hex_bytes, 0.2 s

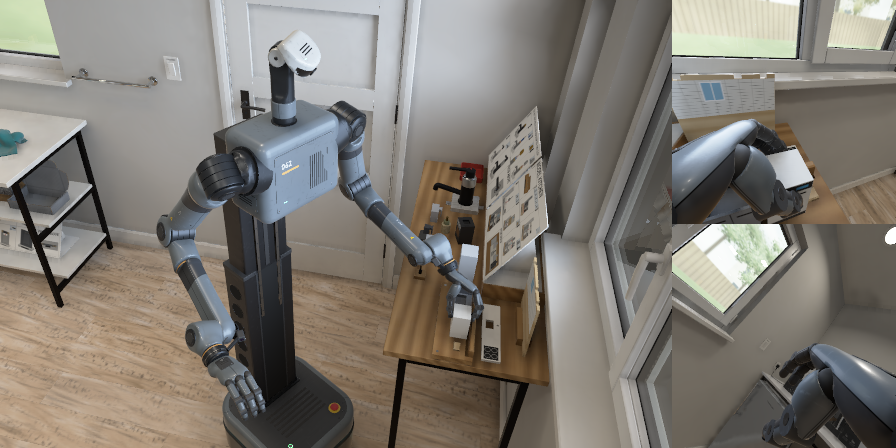R -178 1166 823, 42 70 -58, 41 -71 -57, 63, tips 17 7 124, 27 86 125, 6 86 125, -16 86 121. L 404 1283 1238, -12 79 -61, -98 2 22, 47, tips 17 -14 123, 26 -77 125, 6 -77 125, -15 -77 121. Base. Camera 2240, 1 61 80, 100 -2 0

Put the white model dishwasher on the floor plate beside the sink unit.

8008008008008008005818008008008008008008008008008008008007CE7FF7FE800800800ABC800800800800800800800800800800800800800800800
